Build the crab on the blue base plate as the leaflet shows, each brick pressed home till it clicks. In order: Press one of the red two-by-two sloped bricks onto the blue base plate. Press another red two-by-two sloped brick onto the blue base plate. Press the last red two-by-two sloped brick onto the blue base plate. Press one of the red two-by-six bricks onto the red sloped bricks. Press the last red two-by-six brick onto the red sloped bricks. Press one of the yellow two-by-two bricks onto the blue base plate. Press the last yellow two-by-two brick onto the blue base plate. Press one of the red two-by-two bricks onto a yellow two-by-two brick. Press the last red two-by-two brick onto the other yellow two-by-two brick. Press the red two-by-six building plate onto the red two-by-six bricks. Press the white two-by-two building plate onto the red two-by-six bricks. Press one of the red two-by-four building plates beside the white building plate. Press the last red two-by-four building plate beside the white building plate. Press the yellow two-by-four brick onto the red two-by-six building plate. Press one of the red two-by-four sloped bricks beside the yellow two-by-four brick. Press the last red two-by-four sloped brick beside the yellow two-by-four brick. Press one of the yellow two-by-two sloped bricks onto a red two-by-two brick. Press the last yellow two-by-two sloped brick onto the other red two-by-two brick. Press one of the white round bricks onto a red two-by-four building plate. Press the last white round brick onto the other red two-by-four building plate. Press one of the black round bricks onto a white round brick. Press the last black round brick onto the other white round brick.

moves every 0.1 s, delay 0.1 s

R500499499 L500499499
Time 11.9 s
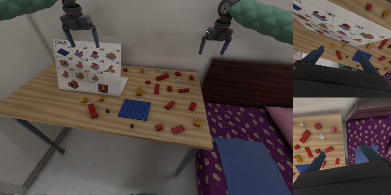C546 R590582416500600500600500496110e665545314 L424565400500600500600500496110e332527314 E502545

R500497499 L500497499
R500494499e496498505 L500494499e504497505
R500490499e496493505 L500490499e504493505
R500485498e496489505 L500485498e504488506
R500482498e496486505 L500482498e504485506
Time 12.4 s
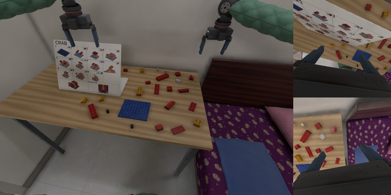C546 R590581416500600500600500496110e664544314 L424564400500600500600500496110e332526314 E502545

R500478499e496483506 L501478499e504482506
R500475499e495481506 L500475499e504480506
R500471499e495478506 L500471499e504477506
R500472499e495478506 L500473499e504477505
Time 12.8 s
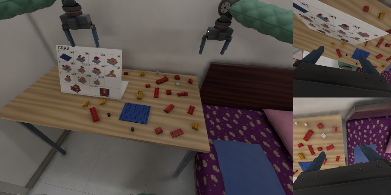C546 R590581416500600500600500496110e664544314 L424564400500600500600500496110e332527314 E502545

R500476499e495480506 L500476499e504480506
R500478499e496481506 L500478499e504480506
R500476499e496479506 L500476499e504479506
R500475499e496478506 L500475498e504478506
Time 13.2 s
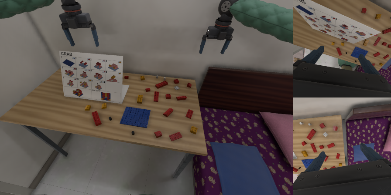C546 R590581416500600500600500496110e664544314 L424563400500600500600500496110e332527314 E502545

R500476499e496479506 L500475498e504478505
R500476499e495480506 L500476498e504479506
R500475499e495480506 L500475499e505479506
R500478499e495482506 L500478499e505481506
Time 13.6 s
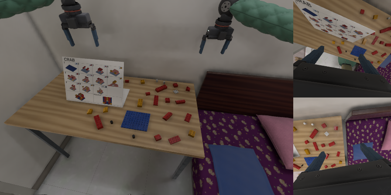C546 R590581416500600500600500496110e664544314 L424563400500600500600500496110e332527314 E502545

R500482498e495485506 L500482499e504484506
R500481498e496484506 L500481499e504483506
R500480499e495483506 L500480499e504482506
R500478499e495483506 L501479498e504482506
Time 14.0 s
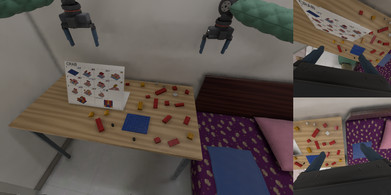C546 R590580415500600500600500496110e665544314 L424563400500600500600500496110e332526314 E502545

R500478499e495482506 L501478498e504481506
R500477498e495481506 L500477499e505480507
R500478499e495481506 L500478499e504480506
R500478499e495481506 L500478499e504480506
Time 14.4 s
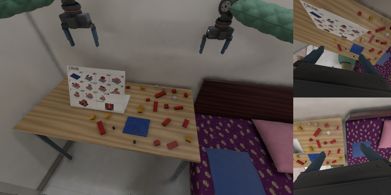C546 R590580415500600500600500496110e665544314 L424563400500600500600500496110e332526314 E502545

R500477499e495480506 L500477499e504480506
R500476498e495480506 L500476499e505480507
R500476499e495480506 L500476498e505480507
R500477499e495481507 L500477498e505480506
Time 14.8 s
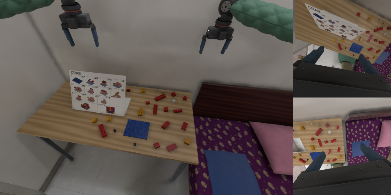C546 R590580415500600500600500496110e665544314 L424563400500600500600500496110e332526314 E502545

R500480499e495483507 L500480499e505482506
R500481498e495485506 L500481499e505484507
R500482498e495485506 L500481499e504484507
R500478499e495482507 L500478498e504480507
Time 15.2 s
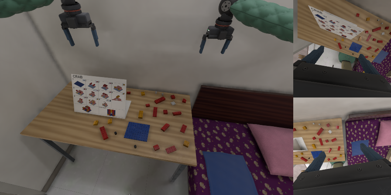C546 R590580415500600500600500496110e665544314 L424563400500600500600500496110e332526314 E502545

R500478499e495480507 L500478498e504479506
R500480498e495480506 L500480498e504480507
R500484498e495485506 L500484499e505484507
R500489499e495491507 L501489499e505490507
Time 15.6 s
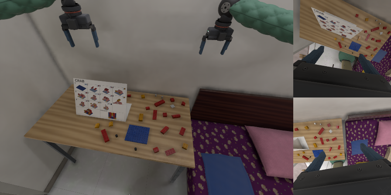C546 R590582415500600500600500496110e665544313 L424564399500600500600500496110e332527313 E502545

R500494499 L501494499
hold
hold
hold
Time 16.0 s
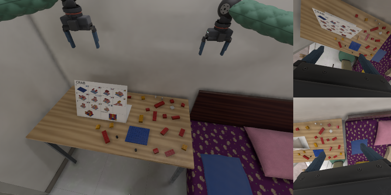C546 R590582415500600500600500496110e665545313 L424565400500600500600500496110e332527314 E502545

hold
hold
B500500503
B500500512
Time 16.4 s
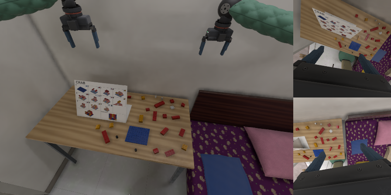C546 R590582415500600500600500496110e665545313 L424565399500600500600500496110e332527313 E502545

B500500526
B500500539
R497497499 B500500550
B500500562
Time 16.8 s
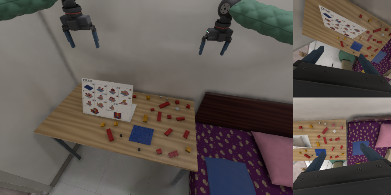C546 R590582415500600500600500496110e664545313 L424565399500600500600500496110e331527313 E502545

B500500569
L499498498 B500500575
B500500576
B500500577
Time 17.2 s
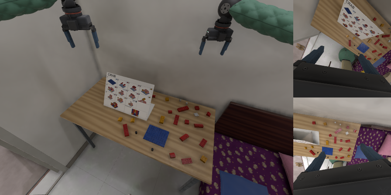C546 R590582415500600500600500496110e665545313 L424565399500600500600500496110e332527313 E502545

B500500576
B500500566
B500500560
B500500551
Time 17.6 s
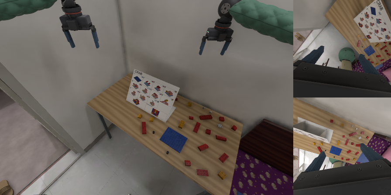C546 R590582415500600500600500496110e665545313 L424565399500600500600500496110e332527313 E502545

B500501537
B500501524
hold
hold
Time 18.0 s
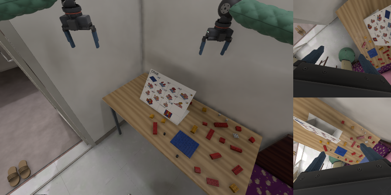C546 R590582415500600500600500496110e666545313 L424565399500600500600500496110e333527313 E502545

hold
hold
hold
B500500500
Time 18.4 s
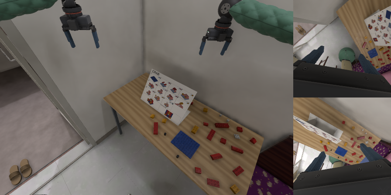C546 R590582415500600500600500496110e664545313 L424565399500600500600500496110e332527313 E502545

E490502
E465508
E431515
E400522
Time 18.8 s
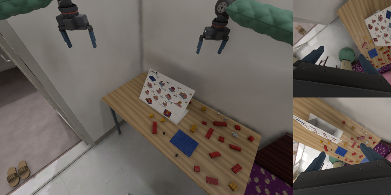C546 R583582419500600500600500500110e662544320 L418565396500600500600500500110e329527307 E500546

E382526
E381526
E399523
E433515
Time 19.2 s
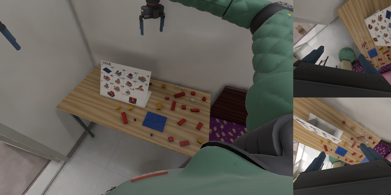C552 R493580438500600500590500543110e607542382 L354563347500600500590500543110e312525227 E474551

hold
hold
R501499499
hold
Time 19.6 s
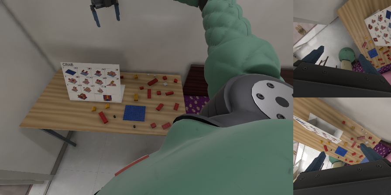C555 R446579432500600500578500563110e570542404 L331562311500600500578500563110e318524186 E461554

hold
hold
R506501498500501500460
R513507496500503500460
R520523495500504500460
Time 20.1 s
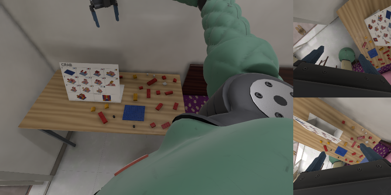C555 R447580431500600500578500562097e570542404 L331562311500600500578500563110e318524185 E461554

R524539494500505500460
R526549494500506500473
R525552493500506500500e517518496
R523551494500505500500
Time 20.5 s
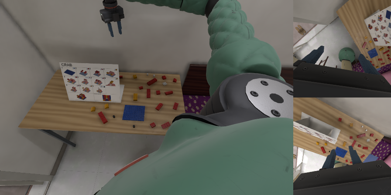C555 R456597429500600500583500556041e579548402 L331562311500600500578500563110e318524185 E461554

R522550494500505500500
R522552494500505500500
R522553494500505501500
R520551494500504501500e508516496
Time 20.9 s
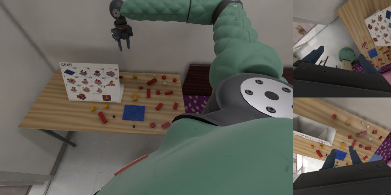C555 R466619427500600500587500550041e588555399 L331562311500600500578500563110e318524185 E461554

R520551495500504500500e508515496
R519551494500504500500e504516497
R519552494500504500500e503518497
R519553495500504500500e502518497
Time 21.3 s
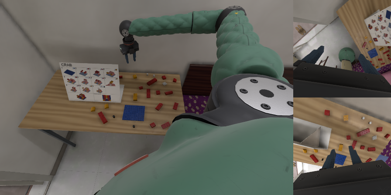C555 R473642425500600500590500544041e594562396 L330562311500600500578500563110e318524185 E461554

R518553495500504500500e499518498
R517554495501504500500
R516554495501504500500
R515553495500503501500
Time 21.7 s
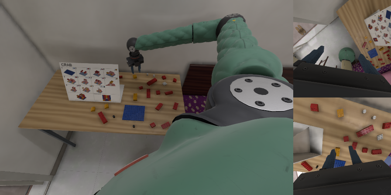C555 R481665424501600500592499539041e597568394 L330562311500600500578500563110e318524185 E461554

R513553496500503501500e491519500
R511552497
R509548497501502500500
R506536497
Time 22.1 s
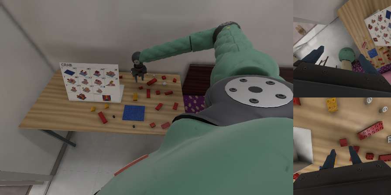C555 R486688423500600500593500536041e596576393 L330562311500600500578500563110e317524185 E461554

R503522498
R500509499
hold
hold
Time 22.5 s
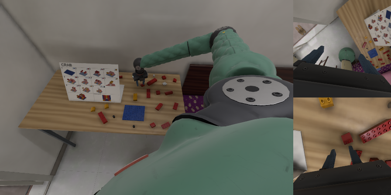C555 R487697422500600500594500535041e595581393 L330562311500600500578500563110e318524185 E461554

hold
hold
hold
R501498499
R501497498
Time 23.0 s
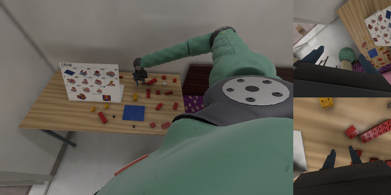C555 R487697422500600500594500535041e595581393 L330562311500600500578500563110e318524185 E461554

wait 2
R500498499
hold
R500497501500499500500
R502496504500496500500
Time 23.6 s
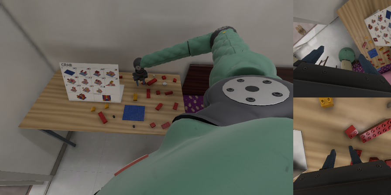C555 R487696422500600500594500535041e595581393 L330562311500600500578500563110e318524185 E461554

R505495508500491500500
R507496513500486500500
R508498517500482500500e494498503
R508500518500481500500e492498504
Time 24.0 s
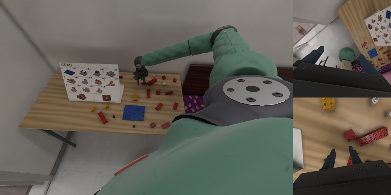C555 R489695426500600500589500546041e596580393 L330562311500600500578500563110e318524186 E461554

R508500518500482500500
R508500517500483500500
R507500513500486500500
R505499509501490500500
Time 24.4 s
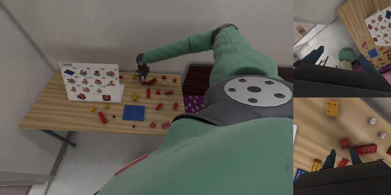C555 R492696434500600499573500568041e595578393 L330562311500600500578500563110e318524185 E461554

R503499505501495500500
R501499501500498500500
R500498499
hold
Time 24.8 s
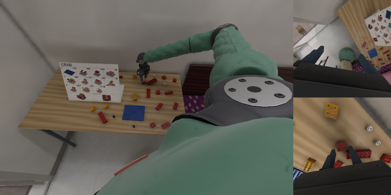C555 R493696436500600500567500575041e595578393 L330561311500600500578500563110e317524185 E461554

hold
hold
R500503497
R500509496501501500500
R500516496500502500500
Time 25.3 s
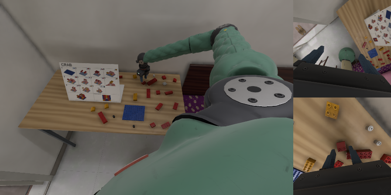C555 R493697436500600500567500575041e595578393 L330562311500600500578500563110e317524185 E461554

R500520496
R500517497
R500511499
R500503499501500500500
